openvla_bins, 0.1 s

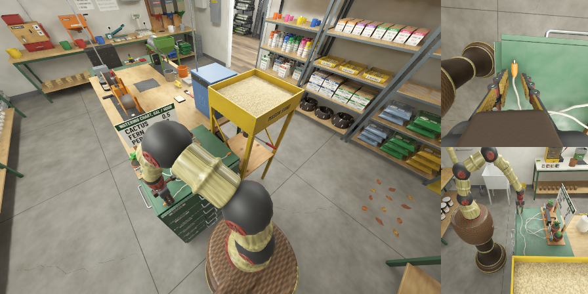R -312 315 892, 0 66 75, -71 -53 46, 32. Base. Camera 906, 0 -65 -76

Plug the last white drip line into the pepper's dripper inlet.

128 128 128 128 128 128 1 128 128 128
